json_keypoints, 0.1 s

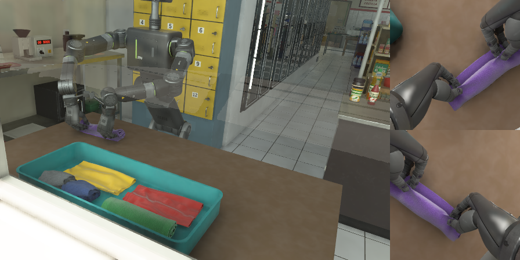R 496 -59 831, -69 3 -72, 71 19 -68, 2, tips 19 31 125, 21 48 125, 7 48 124, -13 47 122, -28 49 109. L 483 87 831, -69 -14 -72, -73 9 68, 2, tips 19 -34 125, 21 -52 126, 8 -50 126, -13 -47 122, -28 -49 109. Base. Camera 1576 1057 1463, -84 -39 -38, -46 89 9
{"right": {"points": [579.3, -62.7, 917.5, 488.4, -61.1, 838.4, 504.1, -57.0, 823.6], "thumb": [18.6, 31.1, 124.9], "index": [21.0, 48.0, 124.9], "middle": [6.7, 48.0, 124.2], "ring": [-12.6, 47.2, 121.6], "little": [-28.1, 48.7, 109.3]}, "left": {"points": [564.7, 103.5, 916.8, 474.6, 88.1, 838.3, 490.4, 86.2, 823.5], "thumb": [19.4, -34.3, 124.9], "index": [21.1, -51.6, 126.0], "middle": [8.3, -50.5, 125.9], "ring": [-12.7, -46.9, 121.8], "little": [-28.1, -48.7, 109.2]}, "base": [0.0, 0.0, 0.000]}

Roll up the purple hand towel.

{"right": {"points": [579.5, -64.1, 918.4, 489.2, -62.4, 838.6, 503.6, -58.6, 825.0], "thumb": [19.6, 68.1, 108.9], "index": [19.0, 30.0, 115.9], "middle": [5.1, 39.6, 119.7], "ring": [-12.5, 47.5, 121.6], "little": [-28.0, 50.7, 109.3]}, "left": {"points": [565.3, 105.0, 918.6, 475.9, 89.6, 839.5, 490.4, 87.9, 825.9], "thumb": [19.4, -69.3, 108.9], "index": [19.1, -31.6, 117.0], "middle": [5.3, -40.4, 120.9], "ring": [-12.7, -48.9, 121.8], "little": [-28.1, -50.7, 109.2]}}
